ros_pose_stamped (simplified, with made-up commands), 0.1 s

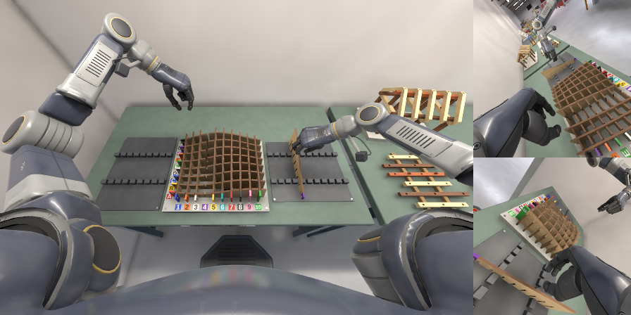R 465 -262 148, 22 1 -97, 0 100 1, 16, tips 15 31 125, 24 63 125, 6 62 125, -10 41 66, -21 39 60. L 558 187 286, -5 0 -100, 0 100 0, 10, tips 15 -29 124, 15 -64 126, 7 -44 74, -10 -40 66, -21 -39 60. Base. Head 0 57. Camera 104 -1 662, 54 0 -84, 0 -100 0
right_pose: {position: {x: 0.4647, y: -0.2624, z: 0.1478}, orientation: {x: 0.002, y: 0.994, z: 0.004, w: 0.112}}
right_gripper: {position: 0.0159}
right_thumb: {thumb_x: 0.0154, thumb_y: 0.0314, thumb_z: 0.1247}
right_index: {index_x: 0.0236, index_y: 0.0626, index_z: 0.1253}
right_middle: {middle_x: 0.0062, middle_y: 0.0622, middle_z: 0.1252}
right_ring: {ring_x: -0.0097, ring_y: 0.0407, ring_z: 0.0656}
right_little: {little_x: -0.0211, little_y: 0.0391, little_z: 0.0597}
left_pose: {position: {x: 0.5576, y: 0.1874, z: 0.2856}, orientation: {x: 0.001, y: -1.000, z: 0.000, w: 0.026}}
left_gripper: {position: 0.0098}
left_thumb: {thumb_x: 0.0147, thumb_y: -0.0292, thumb_z: 0.1243}
left_index: {index_x: 0.0152, index_y: -0.0644, index_z: 0.1256}
left_middle: {middle_x: 0.0066, middle_y: -0.0436, middle_z: 0.0739}
left_ring: {ring_x: -0.0098, ring_y: -0.0402, ring_z: 0.0661}
left_little: {little_x: -0.0215, little_y: -0.0388, little_z: 0.0596}
base: {forward: 0.0000, left: 0.0000, turn_left: 0.000}
head: {pan: 0.001, tilt: 1.000}

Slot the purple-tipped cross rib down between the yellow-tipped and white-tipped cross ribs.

right_pose: {position: {x: 0.4678, y: -0.2791, z: 0.1141}, orientation: {x: 0.002, y: 0.994, z: 0.001, w: 0.113}}
right_index: {index_x: 0.0233, index_y: 0.0628, index_z: 0.1254}
right_middle: {middle_x: 0.0062, middle_y: 0.0622, middle_z: 0.1256}
right_ring: {ring_x: -0.0097, ring_y: 0.0407, ring_z: 0.0648}
right_little: {little_x: -0.0213, little_y: 0.0395, little_z: 0.0595}
left_pose: {position: {x: 0.5579, y: 0.1881, z: 0.2853}, orientation: {x: 0.001, y: -1.000, z: 0.000, w: 0.026}}
left_gripper: {position: 0.0100}
left_thumb: {thumb_x: 0.0148, thumb_y: -0.0290, thumb_z: 0.1244}
left_index: {index_x: 0.0146, index_y: -0.0646, index_z: 0.1257}
left_middle: {middle_x: 0.0065, middle_y: -0.0435, middle_z: 0.0739}
left_ring: {ring_x: -0.0098, ring_y: -0.0402, ring_z: 0.0662}
left_little: {little_x: -0.0211, little_y: -0.0389, little_z: 0.0595}
base: {forward: 0.0002, left: -0.0002, turn_left: 0.000}
